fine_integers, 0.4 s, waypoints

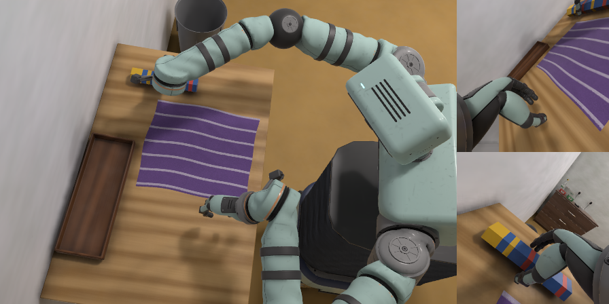R 749 -184 785, 17 0 -99, 1 -100 0, 58, tips 13 4 105, 18 74 106, 3 75 105. L 540 172 839, 0 -1 -100, -100 0 0, 30, tips 13 -18 104, 18 -60 105, 4 -61 105. Base. Camera 567 430 1762, -2 -40 -91, -98 -15 9
74871,-18373,78450,31285,206,2702,5760,1252,421,10481,1776,7429,10562,349,7453,10530,53971,17166,83880,22156,-22240,78,2964,1298,-1838,10432,1769,-6049,10533,360,-6075,10505,0,0,0

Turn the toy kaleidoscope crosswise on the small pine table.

74853,-18376,77962,31297,207,2715,5228,1252,821,10481,1776,7029,10562,349,6903,10530,53912,17167,83888,22156,-22238,80,3011,1311,-1802,10438,1766,-6070,10536,359,-6095,10511,3,8,2
